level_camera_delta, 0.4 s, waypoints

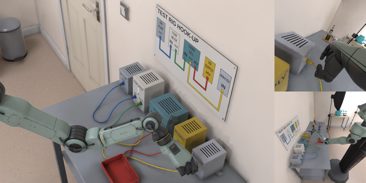R 220 1295 952, 29 96 -2, 56 -19 -81, 10, tips 22 35 129, 24 76 131, 8 52 85, -14 50 75. Base. Camera 1366, 0 67 74, 100 -1 0

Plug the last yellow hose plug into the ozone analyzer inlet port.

R430470460512477508517t500489500i498513499m500500504r500498505 B500500500
